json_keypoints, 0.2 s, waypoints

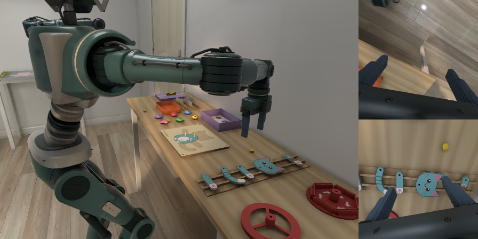R 451 -439 136, 0 1 -100, 100 1 0, 86. L 309 460 267, 0 0 -100, 0 100 0, 110. Base. Camera -223 -841 469, 60 71 -37, 77 -64 1
{"right": {"points": [450.9, -440.3, 256.3, 398.4, -439.8, 136.1, 504.4, -438.6, 136.5]}, "left": {"points": [308.6, 460.1, 387.2, 308.6, 525.1, 267.2, 308.6, 395.1, 267.2]}, "base": [0.0, 0.0, 0.000]}

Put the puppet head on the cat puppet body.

{"right": {"points": [453.9, -480.0, 225.3, 402.1, -471.3, 105.1, 506.9, -486.7, 105.5]}, "left": {"points": [308.6, 460.1, 387.1, 308.6, 525.1, 267.1, 308.6, 395.1, 267.1]}, "base": [-0.2, -0.1, 0.000]}
